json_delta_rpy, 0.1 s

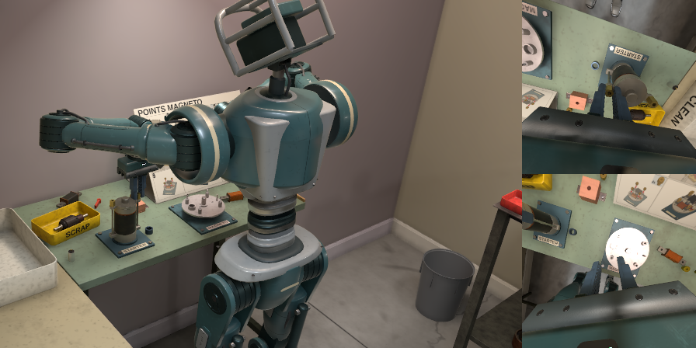R 358 -46 1008, 25 15 -96, 51 -86 0, 30. L 391 156 969, 0 0 -100, -7 100 0, 14. Base. Camera -1000 973 1891, 65 -61 -46, -64 -76 11

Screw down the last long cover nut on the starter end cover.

{"left": {"position": {"x": 0.0, "y": 0.0, "z": -0.5}, "grip": 0.26}}
